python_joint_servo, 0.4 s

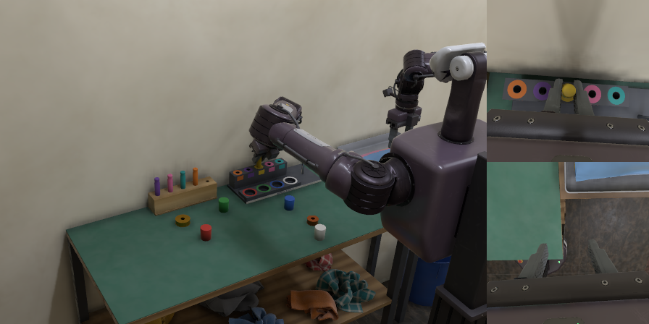R joints 135 45 -128 107 -78 27 137, 469 -250 191, 0 0 -100, 12 -99 0, 60. L joints 101 21 -116 71 -51 -11 144, 718 130 93, 57 2 -82, 4 -100 0, 16. Torso joints 664. Base. Camera -765 1017 1038, 76 -43 -49, -47 -88 4
right.servo_j([2.359, 0.794, -2.239, 1.871, -1.358, 0.473, 2.395])
right.gripper.move(0.060)
left.servo_j([1.764, 0.360, -2.028, 1.231, -0.894, -0.195, 2.513])
left.gripper.move(0.016)
torso.move(0.664)
base.move(0.000, 0.000, 0.000)

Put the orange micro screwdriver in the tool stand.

left.servo_j([1.765, 0.358, -2.029, 1.228, -0.897, -0.195, 2.512])
left.gripper.move(0.028)
